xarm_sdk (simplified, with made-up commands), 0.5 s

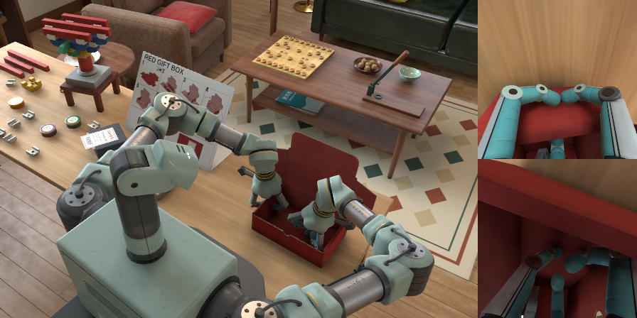R 542 -56 758, 10 25 -96, -98 18 -6, 10, tips 0 1 146, 16 10 108, -16 10 109. L 554 93 764, 14 -5 -99, 85 52 9, 12, tips 0 15 128, 8 0 123, -17 -10 131. Base. Camera -249 -412 1806, 59 46 -67, 62 -79 0
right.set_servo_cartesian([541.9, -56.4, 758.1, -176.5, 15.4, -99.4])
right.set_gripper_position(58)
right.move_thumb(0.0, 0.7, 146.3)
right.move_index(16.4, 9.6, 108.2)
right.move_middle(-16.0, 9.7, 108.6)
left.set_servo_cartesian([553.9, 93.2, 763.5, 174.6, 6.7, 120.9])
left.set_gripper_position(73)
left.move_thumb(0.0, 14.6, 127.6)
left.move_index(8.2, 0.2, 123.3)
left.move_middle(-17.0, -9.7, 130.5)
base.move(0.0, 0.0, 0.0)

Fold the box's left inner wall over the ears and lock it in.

right.set_servo_cartesian([540.3, -57.4, 747.5, -176.9, 15.0, -99.6])
right.set_gripper_position(110)
right.move_thumb(0.0, -13.4, 152.7)
right.move_index(16.4, 9.7, 108.4)
right.move_middle(-16.1, 9.9, 108.5)
left.set_servo_cartesian([554.9, 93.0, 767.1, 174.5, 6.6, 120.6])
left.set_gripper_position(0)
left.move_thumb(0.0, 0.9, 121.8)
left.move_index(-4.4, 2.5, 118.5)
left.move_middle(7.0, 4.0, 112.6)
